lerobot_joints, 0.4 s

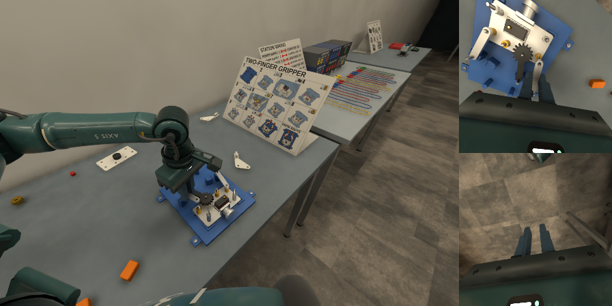R joints 96 84 -83 127 -82 100 -108, 329 -350 170, 0 0 -100, 48 88 -1, 18. L joints 84 58 -90 123 -95 88 -39, 374 220 80, 0 0 -100, -97 25 0, 13. Torso joints 343. Base. Head 17 40. Camera 111 24 480, 73 22 -65, 29 -96 0
{"right_j1.pos": 95.7, "right_j2.pos": 84.4, "right_j3.pos": -83.4, "right_j4.pos": 126.6, "right_j5.pos": -82.2, "right_j6.pos": 99.9, "right_j7.pos": -108.4, "right_grip.pos": 16, "left_j1.pos": 84.2, "left_j2.pos": 58.4, "left_j3.pos": -89.5, "left_j4.pos": 123.2, "left_j5.pos": -95.1, "left_j6.pos": 88.1, "left_j7.pos": -39.4, "left_grip.pos": 12, "t1.pos": 343.0, "forward.pos": 0.0, "left.pos": 0.0, "turn_left.pos": 0.0, "pan.pos": 17.0, "tilt.pos": 40.2}

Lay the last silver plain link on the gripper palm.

{"right_j1.pos": 95.7, "right_j2.pos": 84.4, "right_j3.pos": -83.4, "right_j4.pos": 126.6, "right_j5.pos": -82.2, "right_j6.pos": 99.8, "right_j7.pos": -108.5, "right_grip.pos": 16, "left_j1.pos": 82.8, "left_j2.pos": 58.2, "left_j3.pos": -90.2, "left_j4.pos": 122.9, "left_j5.pos": -96.8, "left_j6.pos": 86.9, "left_j7.pos": -39.4, "left_grip.pos": 0, "t1.pos": 343.0, "forward.pos": 0.2, "left.pos": -0.1, "turn_left.pos": 0.0, "pan.pos": 16.8, "tilt.pos": 40.2}
